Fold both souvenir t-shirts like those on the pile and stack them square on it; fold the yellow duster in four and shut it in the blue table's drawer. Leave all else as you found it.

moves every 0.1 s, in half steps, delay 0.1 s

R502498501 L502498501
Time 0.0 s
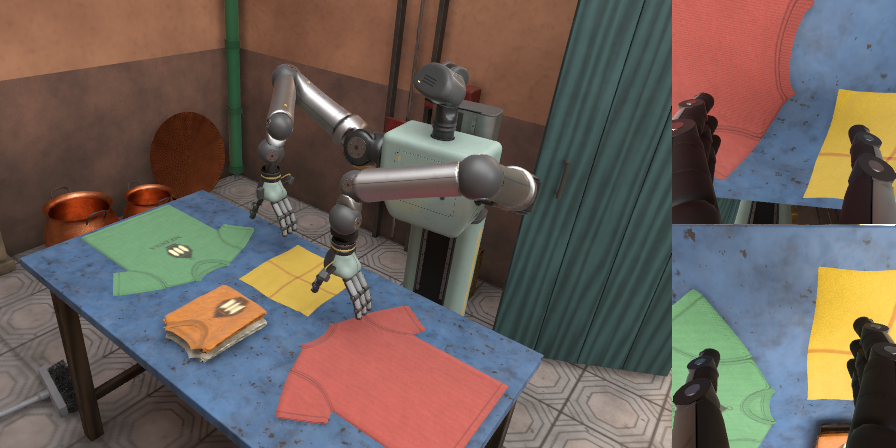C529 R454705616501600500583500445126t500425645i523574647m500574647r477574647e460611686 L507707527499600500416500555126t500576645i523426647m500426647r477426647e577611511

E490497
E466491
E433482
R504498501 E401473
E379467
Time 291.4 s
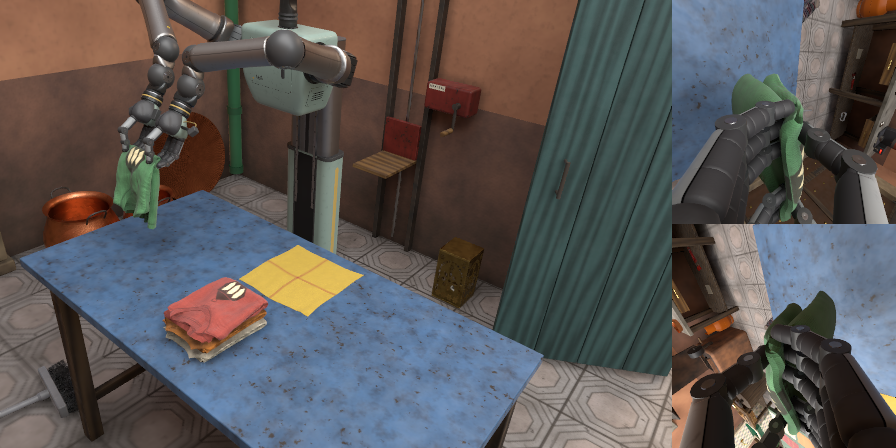C529 R353653617471580447555559559005t500481644i523498644m500503647r477499646e346554714 L375651599464579450449439440005t500519644i523500645m500496647r477500645e465571609

hold
hold
hold
hold
B500501500
B500506500
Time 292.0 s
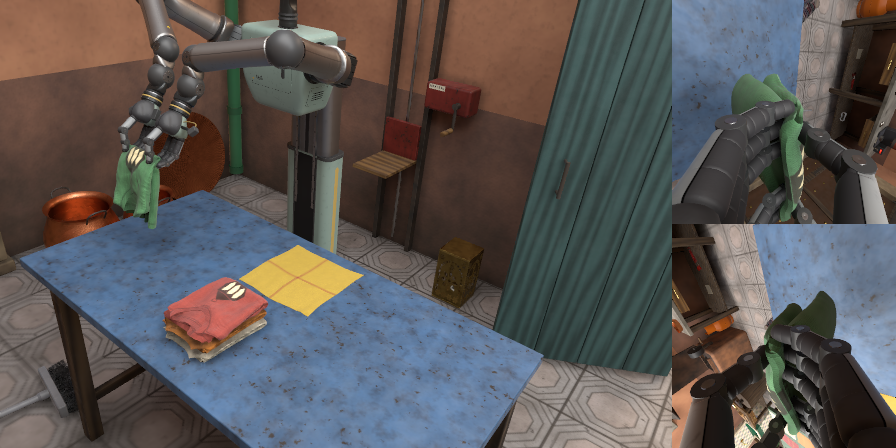C529 R353653617471580447555559559005t500481644i523498644m500503647r477499646e346554714 L375651599464579450449439440005t500519644i523500645m500496647r477500645e465571609

R501498502 B501515500
B502525500
B503534500
B504542501
B504549501
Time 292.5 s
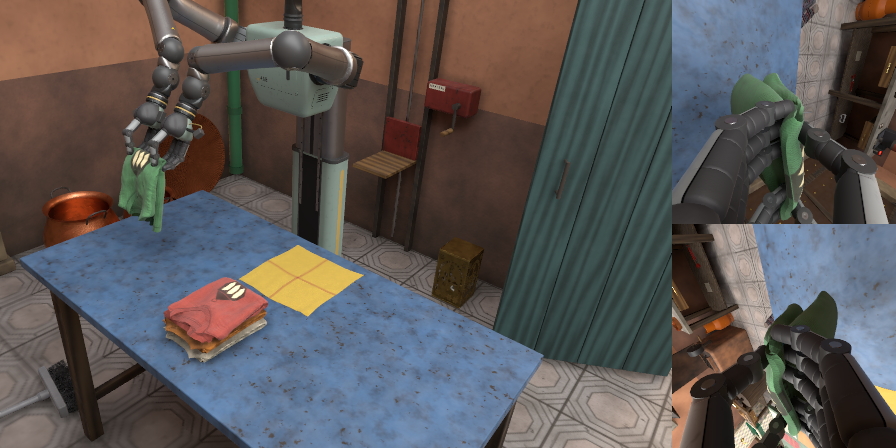C529 R359653611471580447556559559005t500481644i523498644m500503647r477499646e354555707 L381651593464579450449439440005t500519644i523500645m500496647r477500645e472571602

B504555501
B505560501
B505563501
B505567501
L501500502 B505569501
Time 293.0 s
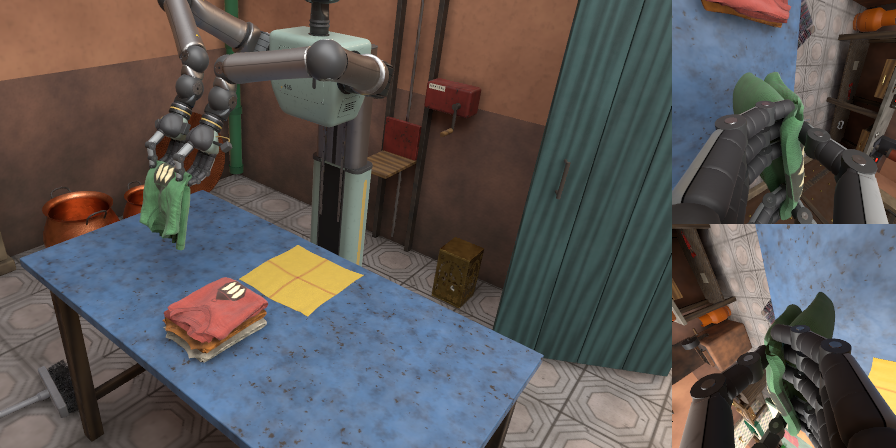C529 R383652589471580447555559559005t500481644i523498644m500503647r477499646e376555686 L405651571464579450449438440005t500519644i523500645m500496647r477500645e495571581

B506569501
B505566501
B505563501
B505560501
B504554501
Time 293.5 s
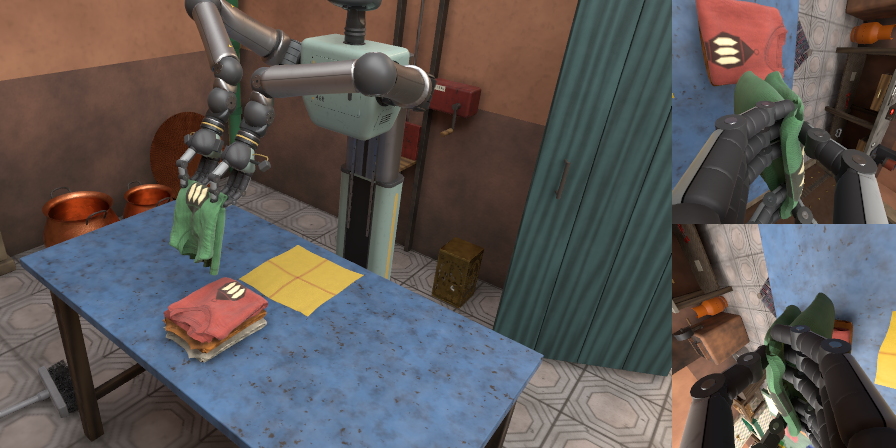C529 R411653562471580447555559559005t500481644i523498644m500503647r477499646e404555660 L433651545464579450449439439005t500519644i523500645m500496647r477500645e523571556

B504549501
B503542500
B503533500
B502525501
B501516500
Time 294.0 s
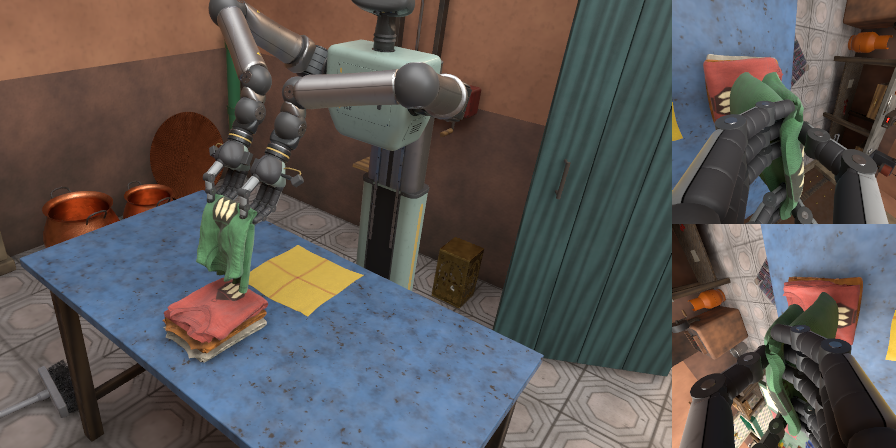C529 R430653545471580447555559560005t500481644i523498644m500503647r477499646e422555642 L452651528464579450450439439005t500519644i523500645m500496647r477500645e542571539

hold
hold
hold
hold
hold
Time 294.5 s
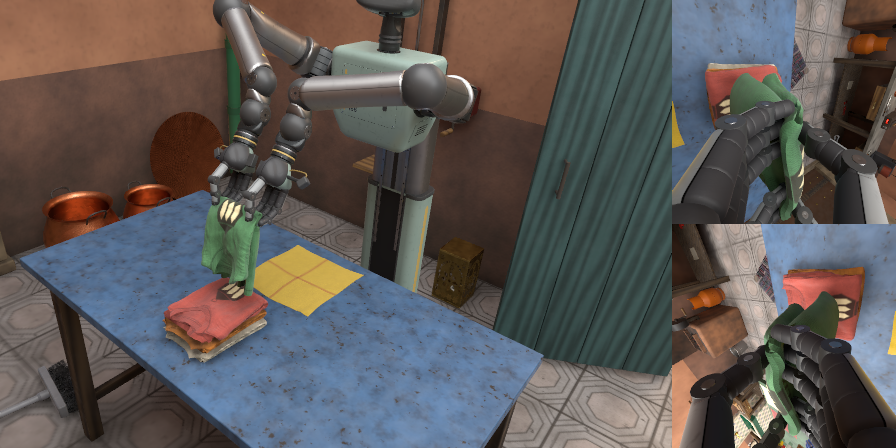C529 R433653543472580447555559559005t500481644i523498644m500503647r477499646e425554640 L454651526464579450450439439005t500519644i523500645m500496647r477500645e544571536

hold
hold
hold
hold
hold
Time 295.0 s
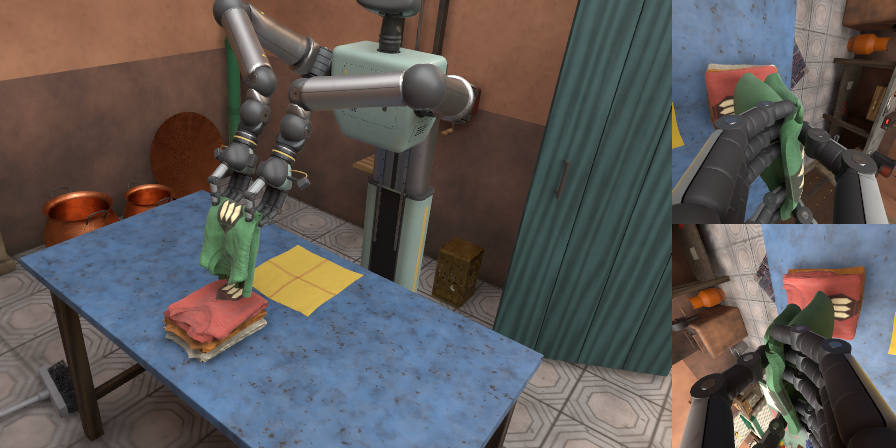C529 R433653543472580447555559559005t500481644i523498644m500503647r477499646e425555640 L455651526464579450450439439005t500519644i523500645m500496647r477500645e545571536

R501498502
hold
hold
hold
hold
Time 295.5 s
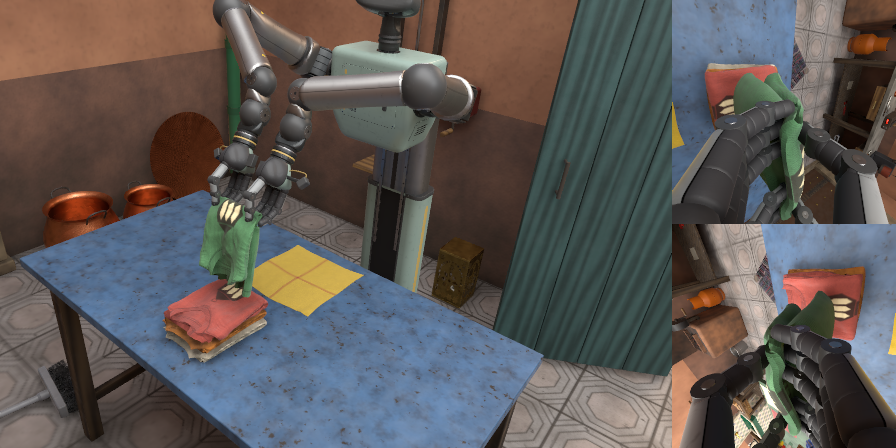C529 R433653543471580447555559559005t500481644i523498644m500503647r477499646e425555639 L455651526464579450450439439005t500519644i523500645m500496647r477500645e545571536

hold
hold
hold
hold
hold
